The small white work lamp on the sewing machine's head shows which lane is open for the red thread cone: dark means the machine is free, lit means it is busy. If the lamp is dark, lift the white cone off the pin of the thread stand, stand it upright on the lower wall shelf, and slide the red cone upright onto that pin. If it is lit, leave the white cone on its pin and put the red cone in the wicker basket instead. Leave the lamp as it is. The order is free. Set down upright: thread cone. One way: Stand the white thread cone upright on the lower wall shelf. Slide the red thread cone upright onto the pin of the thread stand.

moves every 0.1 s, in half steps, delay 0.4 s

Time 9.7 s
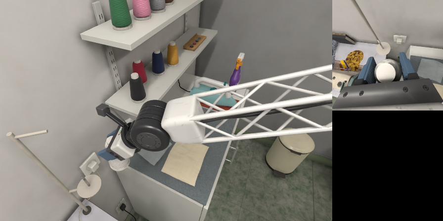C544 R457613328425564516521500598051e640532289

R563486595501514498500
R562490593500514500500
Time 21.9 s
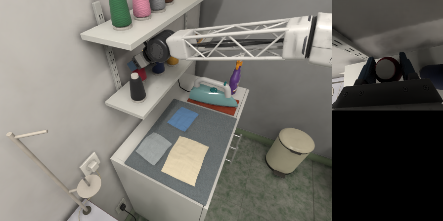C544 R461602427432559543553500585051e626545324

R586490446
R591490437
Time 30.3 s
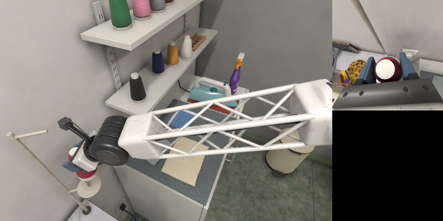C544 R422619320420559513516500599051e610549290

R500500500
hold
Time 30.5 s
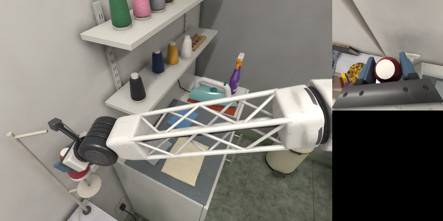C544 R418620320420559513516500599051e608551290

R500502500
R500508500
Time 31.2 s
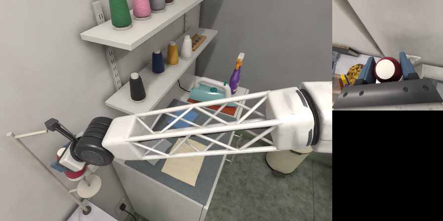C544 R416621320420559513516500599051e606552291

R502560501
R502560501
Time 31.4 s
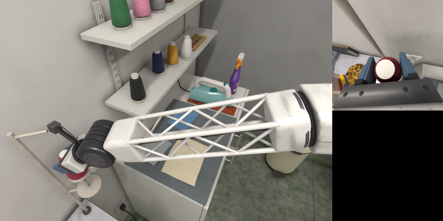C544 R416626321420559513516500599051e605553291

R502556501
R500544500e484504503
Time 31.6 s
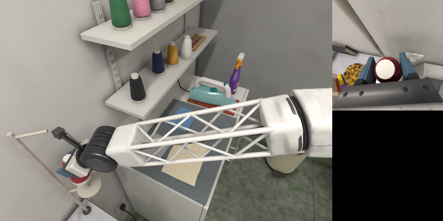C544 R416631321420559513516500599051e604554291

R500532500
R502520501
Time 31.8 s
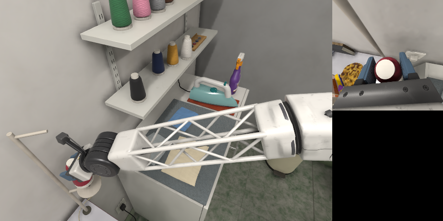C544 R417638321420559513516500599051e602556292

R502508501
R500506500
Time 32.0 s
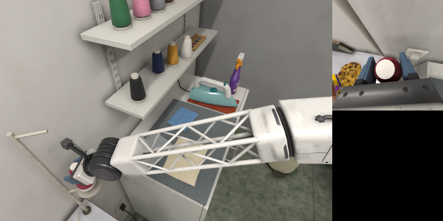C544 R417644321420559513516500599051e600557292

hold
hold
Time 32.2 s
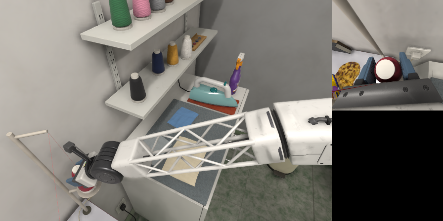C544 R417647321420559513516500599051e599557292

R500506500500500500530
hold
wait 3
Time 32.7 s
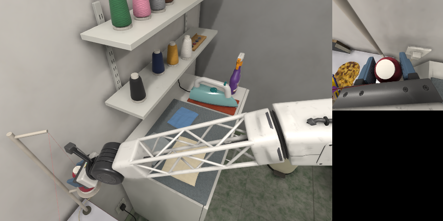C544 R417647321420558513516500599051e599557292

hold
R504498499
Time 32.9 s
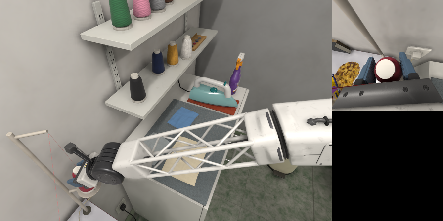C544 R417648321420558513516500599066e599557292

R513494498
R529486496
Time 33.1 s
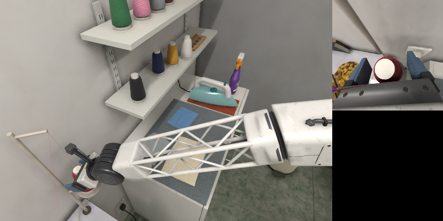C544 R417648321420558513516500599081e599557292

R548476492
R565470490
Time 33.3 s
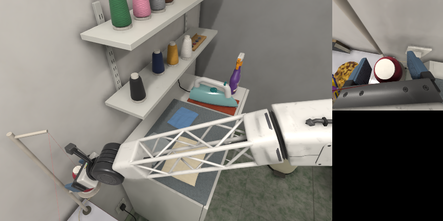C544 R417648321420558513516500599081e599557292

R575464487
R577466487
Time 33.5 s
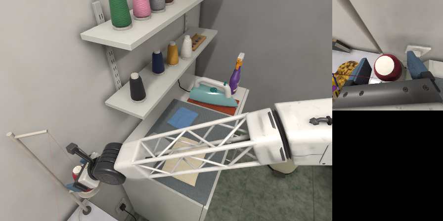C544 R420647320420558513516500599081e602555292

R572468488
R557474491
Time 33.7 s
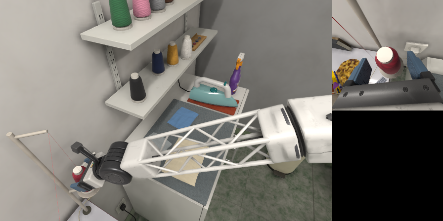C544 R427643319420558513516500599081e608551291

R538482495
R520492497
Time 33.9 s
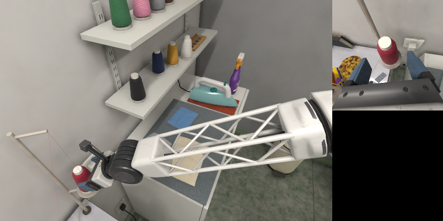C544 R433640318420558513516500599081e612548290

hold
hold
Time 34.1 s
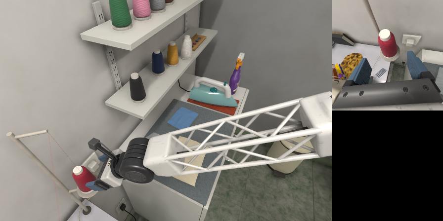C544 R440637317420558513516500599081e619544289

hold
R500500500
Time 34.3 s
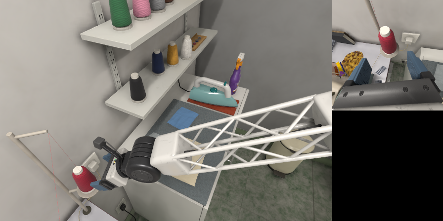C544 R444635316420558513516500599081e624541288

hold
hold
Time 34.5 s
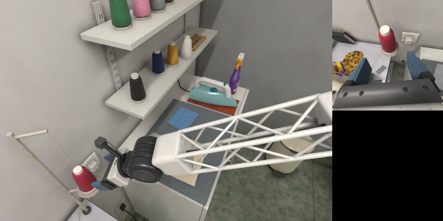C544 R444635316420558513516500599081e624541288

hold
hold
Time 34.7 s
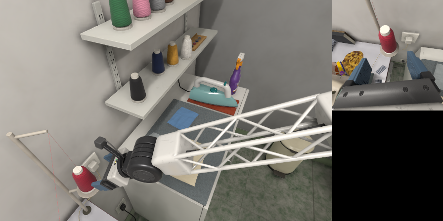C544 R444635316420558513516500599081e624541288

hold
hold
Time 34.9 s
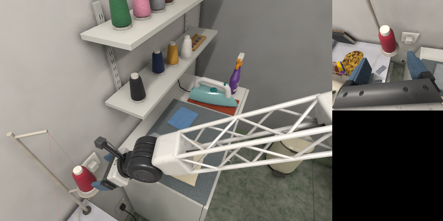C544 R444635316420558513516500599081e624541288

hold
hold
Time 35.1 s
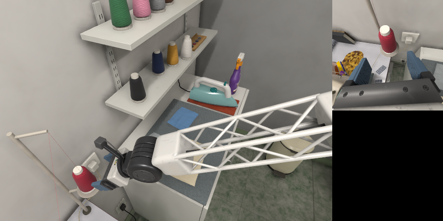C544 R444635316420558513516500599081e624541288

done
